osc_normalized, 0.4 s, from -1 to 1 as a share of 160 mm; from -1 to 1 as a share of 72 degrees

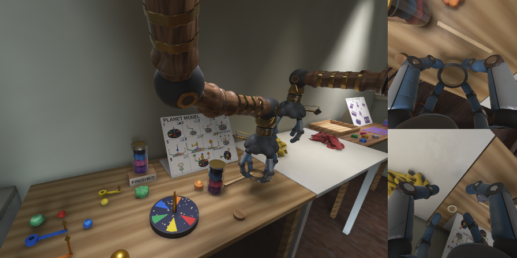R 615 -481 201, 8 -3 -100, 0 100 -3, 90, tips 0 -55 179, 55 0 179, 0 55 179, -55 0 178. L 490 -235 96, 0 -1 -100, 100 -8 0, 69, tips 0 45 178, 43 0 178, -1 -44 178, -46 1 178. Base. Camera -36 247 516, 89 -32 -33, -33 -94 4

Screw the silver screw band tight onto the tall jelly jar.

[0.000, 0.000, 0.000, 0.000, 0.000, 0.000, 0.08, 0.000, 0.000, 0.000, 0.000, 0.000, 0.000, 0.000, 0.000, 0.000, 0.000, 0.000, 0.000, 0.181, 0.248, 0.301, 0.003, 0.004, 0.573, 0.44, 0.000, 0.000, 0.000, 0.007, 0.010, 0.004, 0.010, -0.001, 0.003, 0.000, 0.000, 0.000, 0.000, 0.000, 0.000]
